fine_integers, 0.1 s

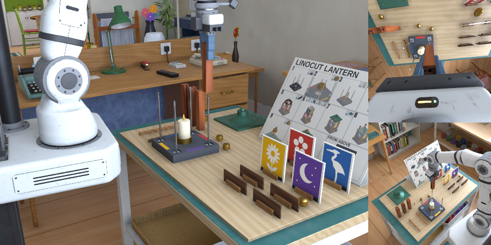R 491 78 1143, 0 0 -100, 10 -99 0, 24. Base. Camera -30 -1060 1368, 34 88 -33, 93 -37 -3
49143,7848,114258,-31370,-1602,38,2356,0,0,0

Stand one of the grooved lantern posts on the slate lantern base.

49151,7852,113838,-31370,-1602,27,1295,0,0,0
